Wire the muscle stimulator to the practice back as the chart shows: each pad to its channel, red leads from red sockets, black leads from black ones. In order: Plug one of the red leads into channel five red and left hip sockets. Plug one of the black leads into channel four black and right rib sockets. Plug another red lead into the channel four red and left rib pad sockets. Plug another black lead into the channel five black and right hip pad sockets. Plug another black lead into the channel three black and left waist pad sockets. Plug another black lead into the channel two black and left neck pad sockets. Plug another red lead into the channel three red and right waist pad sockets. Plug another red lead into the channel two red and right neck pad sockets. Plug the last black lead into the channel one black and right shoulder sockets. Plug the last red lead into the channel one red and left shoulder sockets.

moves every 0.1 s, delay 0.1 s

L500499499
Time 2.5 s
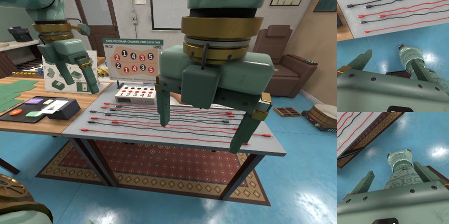C538 R516538288500600500588500452110e581495259 L438543338500600500588500452110e393491282 E528539

R500497499 L500497499e493509505
R499492498e498488494 L500492499e491507506
R499485498e496479490 L499486499e498488499
R499478498501500500500e496475489 L499479497501500500500e505471492
R500473498e495473489 L500473497e507465490
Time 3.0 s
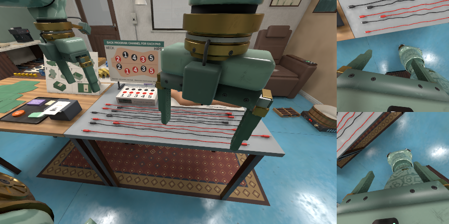C539 R517537289500600500588500452110e581494258 L439542339501600500588500452110e393494284 E528539

R500475499e495474490 L500474499e506468493
R500479500e495476491 L499478500e504473496
R500482500e496479493 L499481500e502477498
R500481500e496480494 L500481500e501478499
R500480499e496479494 L501480500e501477499
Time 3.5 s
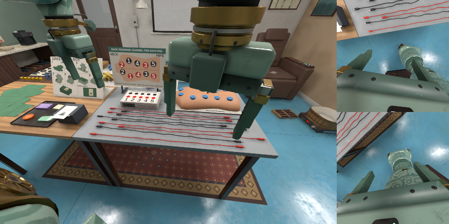C538 R520536294500600501588500452110e581492257 L441541343501600500588500452110e398489286 E528539

R500479499e496478493 L500479500e502476498
R500479500e496478494 L500479500e502477498
R501481500e496479495 L500481500e501479500
R501481500e496479495 L500480500e501479500
R500480501e496479495 L500480500e501479500
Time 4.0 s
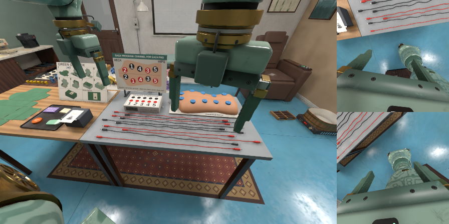C538 R522537298500600501588500452110e581492258 L444541348500600501588500452110e401488289 E528539

R500481500e496480496 L501482500500500500500e501480501
R501486500e498482497 L501486500e500482502
R501492501e499488499 L500491500e499487502
L500497500
hold
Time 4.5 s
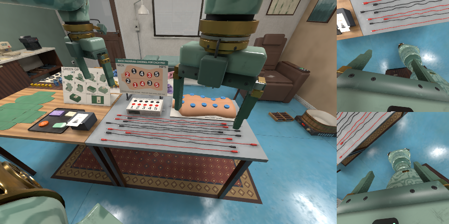C538 R524539302500600501588500452110e581492259 L446544351500600500588500452110e403488293 E528539

hold
L500498500500500500500
hold
L500499499
B502501501
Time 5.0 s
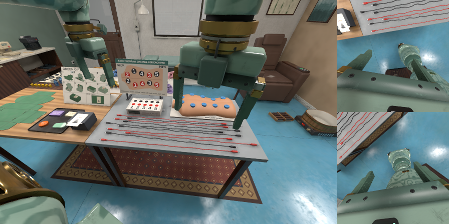C538 R524539302500600501588501452110e581492259 L446543351500600500588500452110e403487293 E528539

B505501503
R500500501499500500500 B507502505
B510503507
B512504509
B514505510
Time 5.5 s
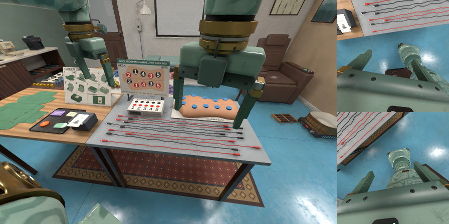C538 R524539302500600500588500452110e581492258 L446543351500600500588500452110e403487293 E528539

R500499499 B517505511
B519506513
B521507515
B523507516
B525507517
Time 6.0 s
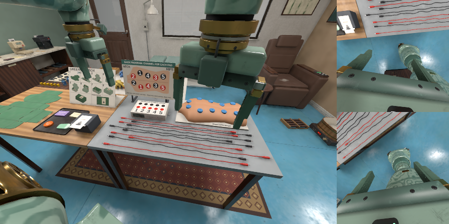C538 R524539301500600500588500452110e581492257 L446543351500600500588500452110e403487292 E528539

B526508518
B527509519
B528509519
B529509520
B530510521
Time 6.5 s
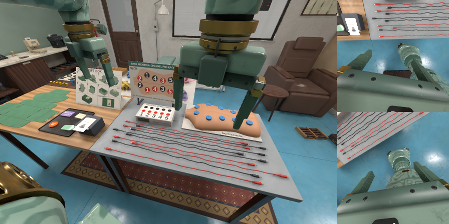C538 R524539301500600500588500452110e581492257 L446543351501600500588500452110e403487292 E528539

B531510521
B530510521
B530510521
B530510521
B530510521
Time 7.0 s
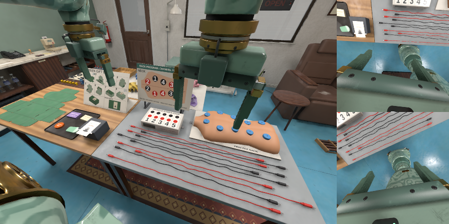C538 R524539302500600500588500452110e581492257 L446543351501600500588500452110e403487292 E528539

B530509520
L500500500 B529509520
B527509519
B526508518
B525508517
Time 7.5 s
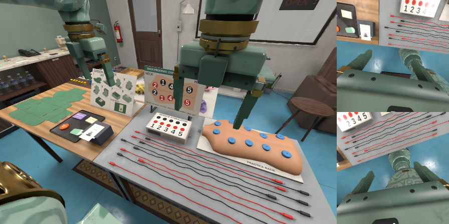C539 R524539301500600500588500452110e581492257 L446543351500600500588500452110e403487292 E528539

B523507516
B521506515
B520506514
B517506512
B515505510
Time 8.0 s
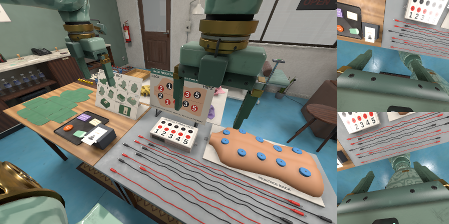C538 R524539301500600500588500452110e581492258 L446543351500600500588500452110e403487292 E528539

B513504509
B510503507
B508502505
B505502504
hold
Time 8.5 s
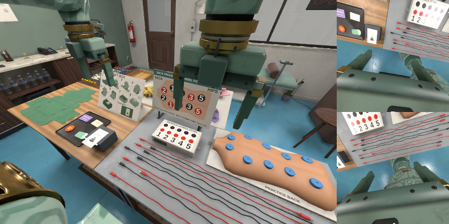C538 R524539301500600500588500452110e581492259 L446543351500600500588500452110e403487293 E528539

hold
hold
hold
hold
hold
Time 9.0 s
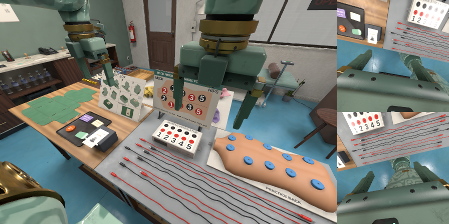C538 R524539301500600500588500452110e581492259 L446543351500600500588500452110e403487293 E528539

hold
hold
hold
E497502
E479511
E449525
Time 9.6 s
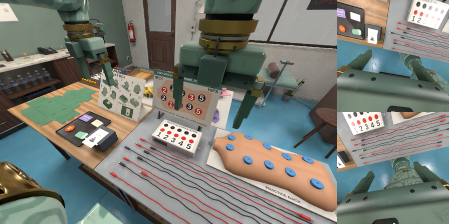C539 R522539302500600500589500454110e581491261 L443543350500600500589500454110e401487291 E527539

E420540
E405547
E412544
E439530
hold
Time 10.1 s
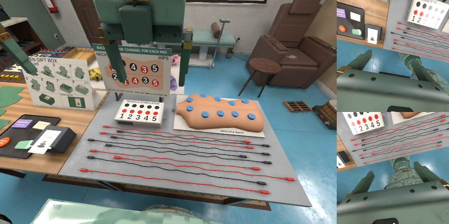C550 R493535306500600500600500492110e563488291 L402540320500600500600500492110e386484249 E504551

hold
hold
hold
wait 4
R499500498499500501500
R498501497497501502500
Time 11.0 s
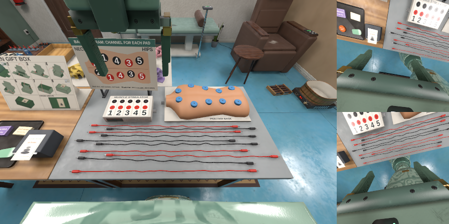C552 R488535306500600500600500499110e559487296 L396539313500600500600500499110e385483241 E500553

R496502495495502504500e503501501
R494503494494503505500e504501501
R493503492492504506500e506504503
R491503490490504508500e506505504
R489502489489506510500e507505504
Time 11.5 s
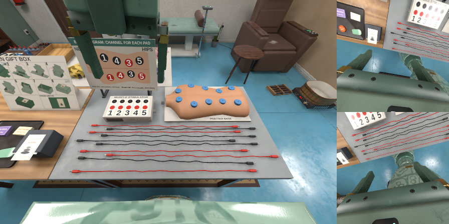C552 R485536303492599490600507494110e560489297 L396539313500600500600500499110e385483241 E500553

R487500488487508511500e508506505
R485498487484509512500e509508506
R483495487482511513500e508508506
R481491488480514513500e511510506
R479487490477516514500e513512507
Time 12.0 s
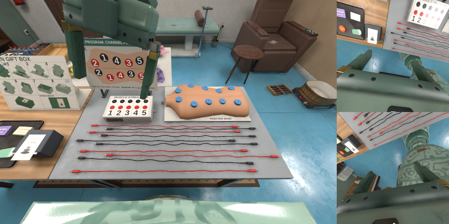C552 R478536297469590468594524475110e565492299 L396539313500600500600500499110e385483241 E500553

R478484494475519514500e514511506
R478480499472522514500e513511506
R478476506470524514500e514514507
R479473516467526513500e515516507
R482473526465528512500e515515506
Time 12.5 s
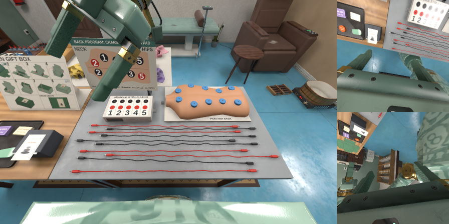C552 R466527295434557451570522432110e571498302 L396539313500600500600500499110e385483241 E500553

R486475536462531510500e516517506
R491480547459533509500e517517505
R497488556457534507500e516516504
R504499565456535505500e517518504
R512512570454535503500e517518503
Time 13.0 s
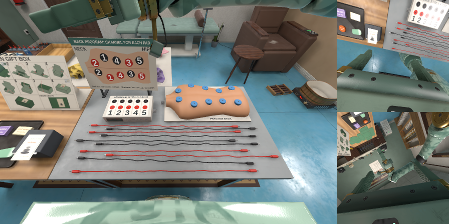C552 R459515317404513475520468407110e579505305 L396539313500600500600500499110e385483241 E500553

R521527571452535502500e518519502
R529541569450536500500
R536555561450535497500
R543568549449535496500
R548578535449534494500e518521499
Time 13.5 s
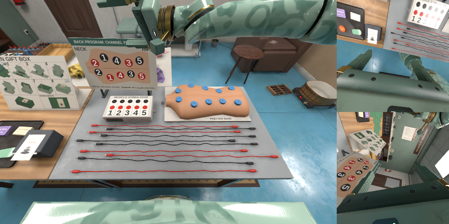C552 R471532353406514530477407471110e587515306 L396539313500600500600500499110e385483241 E500553

R553582524450533492500e515520499
R560578518460532488500e514518498
R568573515472529481500e514517497
R573568510479526477500e512516497
R576561503482524476500e512514496
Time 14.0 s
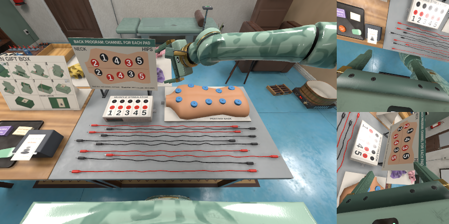C552 R502573367440562550472425560110e596525305 L396539313500600500600500499110e385483241 E500553

R576554495483522477500e511514496
R574547489484520477500e511512495
R572540484485519477500e509513496
R569534481486517477500e508513496
R565527479488515478500e509512495
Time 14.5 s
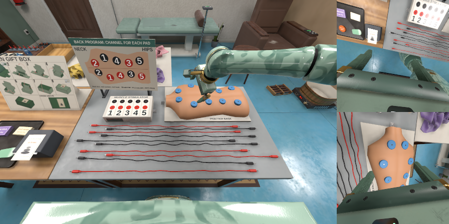C552 R545603362496593537480463591110e604534301 L396539313500600500600500499110e385483241 E500553

R561520478489513480500e508510495
R554516477490511481500e507510495
R549511479491510482500e507509495
R544508480492508483500e504508497
R539504483493506485500e505506496
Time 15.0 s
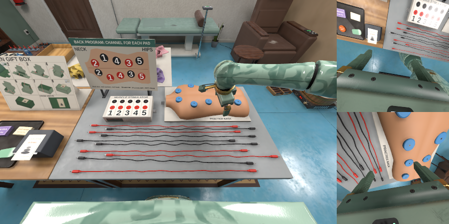C552 R572613352531593517491485598110e608539299 L396539313500600500600500499110e385483241 E500553

R533502484494505487500e504506497
R529501486494504489500e504506497
R524500489495503490500e502505498
R519499492497503492500e502504498
R513500493498502494500
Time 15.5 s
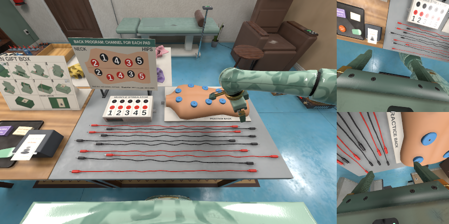C552 R589614344552585504498497600110e611542297 L396539313500600500600500499110e385483241 E500553

R509499495498501496500
R505499498
R502499499500500499500
hold
hold
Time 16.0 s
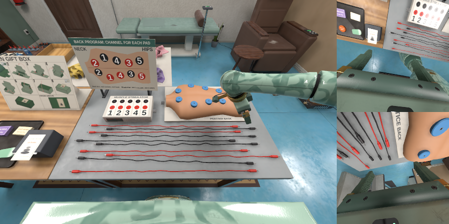C552 R594614341557582500500500600110e611542296 L396539313500600500600500499110e385483241 E500553

hold
L499500499
L493502497
L484506494500499499500
L476511490500499498500
L470518487500499498500
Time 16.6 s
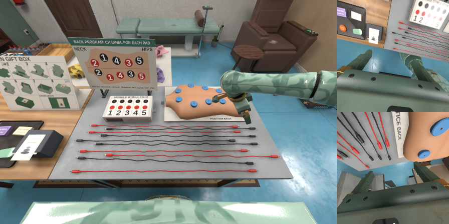C552 R594614341557582500500500600110e611542296 L391541312501600501600499500110e383485240 E500553

L465526484500500497500
L465535482499502496500
L468545482498504496500e477543488
L475554484496507495500e478549494
L485563489495510495500e481553501
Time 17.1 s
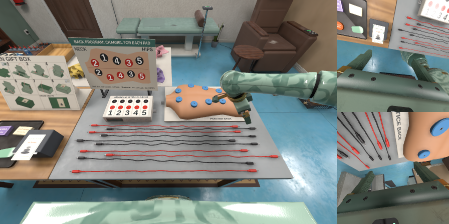C552 R594614341557582500500500600110e611542296 L374560303509600499599491496110e372502232 E500553

L496568495494515495500e485556509
L509570502494520496500e489559518
L520567510494524497500e495556527
R500500500 L530562518495528499500e500551537
L537554524495532502500e507544543
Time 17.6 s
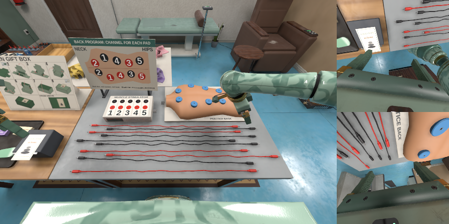C552 R594614341557582500500500600110e611542296 L377596305515598484591480464110e365532239 E500553

L540541531497535505500e513534549
L541531534498536508500e518525552
L538520536499536510500e522514552
L534510537500535512500e524506550
L529502536502532514500e525498546
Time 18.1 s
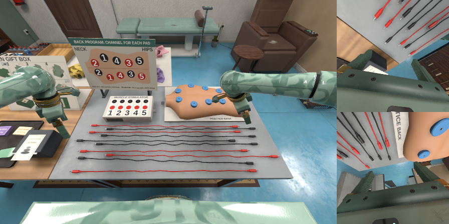C552 R594614342557582500500500600110e611543296 L397614322488597477552487416110e373549266 E500553

L524495534502529515500e524493539
L519490532503525515500e523490534
L514488528503521513500e520489527
L511488522502517511500e517489521
L507490516502512509500e513491515
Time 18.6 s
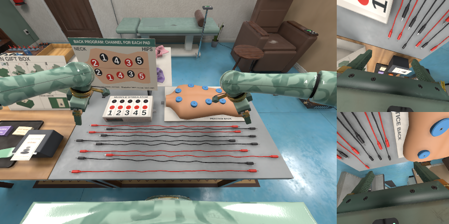C552 R594614341557582500500500600110e611542296 L408610339456590494509498400110e386546286 E500553

L504493509501506505500
L502496503501502502500
hold
L500500499500500500500
hold
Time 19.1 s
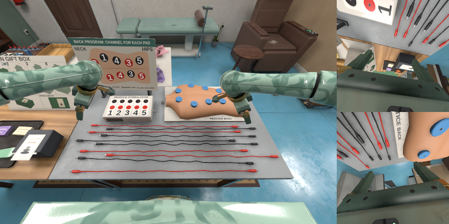C552 R594614341557582500500500600110e611542296 L410608342450587500501500400110e390543291 E500553

R500500500500500500460 L500501500500500500460
R496506500500500500460 L500509500500500500460
R491514500500500500460 L500521499500500500460
R488525500500500500460 L500535499500500500460
R488534500500500500460 L499545499500501500463
R491534500500500500487 L500544499
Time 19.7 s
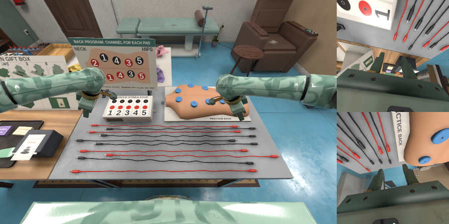C552 R591620342557582500500500600037e608546298 L410617343450586499501500400031e391548291 E500553

R494529500 L500537499
R496521500 L500526499
R498513499 L500517499
R499507499 L500509499
hold
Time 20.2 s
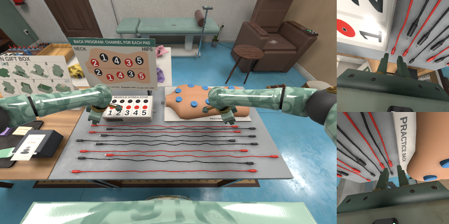C552 R588634342558582500500500600024e602555299 L410635342450586499500499400024e395558292 E500553

hold
hold
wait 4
L500498499
hold
hold
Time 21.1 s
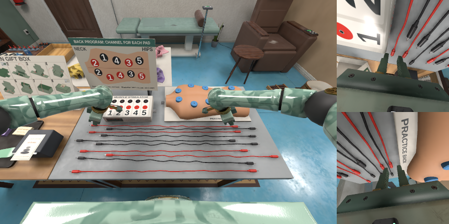C552 R588635342558582500500500600024e602555299 L410635342450587500500500400024e395558291 E500553

L501500500
R501500500500500500494 L500500500500500500497
R507502498 L494503499
R515505495500501500500 L487508499500501500500
R519509494500502500500 L486512499
R518513496 L487515498500501500500
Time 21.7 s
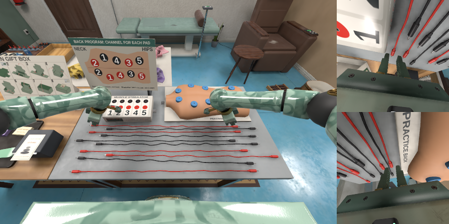C552 R591636341558582500500500600018e604556298 L407637342450587500499500400021e394559291 E500553

R511513498 L492513499
R504509499 L497509499
R500505502 L500505500
R500502505
R500502505 L500501500
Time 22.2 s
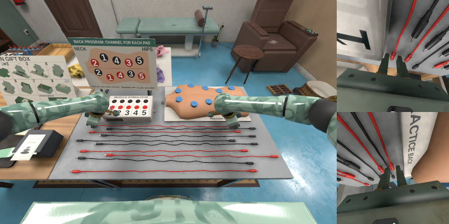C552 R596642341558582499502500600018e605559296 L404643342450587500499500400021e394561289 E500553

R500503502 L500503499
R500506501 L500505499
R500507501 L500505500
L500503500
R499502499 L500504500
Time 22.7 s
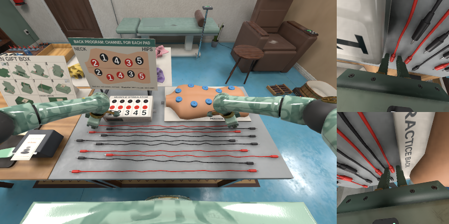C552 R596644342558582499502500600018e603560297 L403644342450586501499500400021e395562290 E500553

hold
R500501500
R500501500500500501482 L500504500500500499479
hold
hold
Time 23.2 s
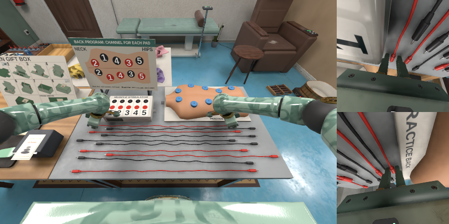C552 R596644342557582499502500600011e603561297 L403644343450587501499500400014e395562290 E500553

hold
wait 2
R500490501500501501500 L506494501500500499500
R500480504502503503500 L512484503501499497500
R500475506505505507500 L516473506504495493500
R501475505507507511500 L518469506507492489500
